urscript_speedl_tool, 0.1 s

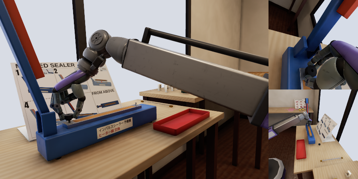R -196 133 487, 0 100 0, -98 0 -17, 19, tips 15 30 121, 24 64 123, 7 65 122, -8 28 68, -16 30 58. Base. Camera 236, 0 13 99, 100 4 0

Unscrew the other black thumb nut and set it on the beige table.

speedl(in_tool([0.000, 0.000, 0.000, 0.00, 0.00, 0.00]), a=5)
rq_move(242)
set_thumb([0.000, 0.000, 0.000])
set_index([0.000, 0.000, 0.000])
set_middle([0.000, 0.000, 0.000])
set_ring([0.000, 0.000, 0.000])
set_little([0.000, 0.000, 0.000])
set_base([0.000, 0.000, 0.00])
